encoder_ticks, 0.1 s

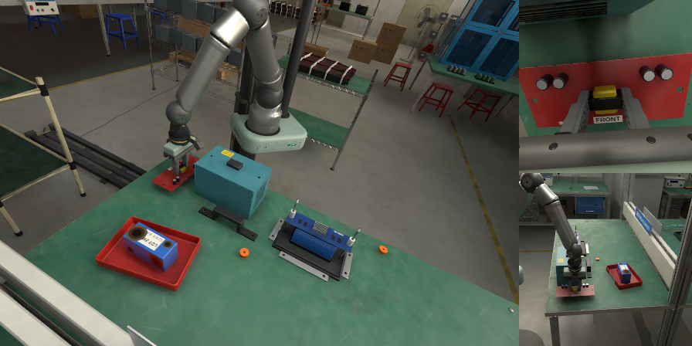R joints 51 32 -18 122 19 30 -125, 211 -391 46, 0 0 -100, 66 -75 -1, 37. Torso joints 511. Base. Camera 949 -491 662, -67 39 -63, 37 91 17
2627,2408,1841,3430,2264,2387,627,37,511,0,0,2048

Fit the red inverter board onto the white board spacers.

2621,2393,1833,3432,2256,2400,633,27,511,0,0,2048
